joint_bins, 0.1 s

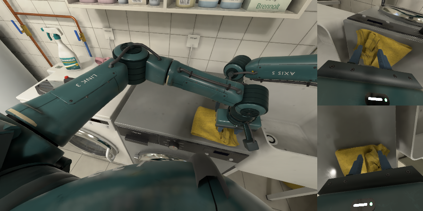R joints 106 22 -122 86 -82 73 57, 521 -144 68, 8 -18 -98, 5 -98 18, 44. L joints 90 -6 -98 88 74 -74 99, 413 -154 71, 26 -16 -95, -2 99 -17, 44. Torso joints 390. Base. Head 18 47. Camera 105 24 467, 65 21 -74, 31 -95 0

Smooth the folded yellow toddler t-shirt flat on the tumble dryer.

128 127 128 128 128 128 130 75 128 130 128 130 128 128 127 75 128 128 128 128 128 128
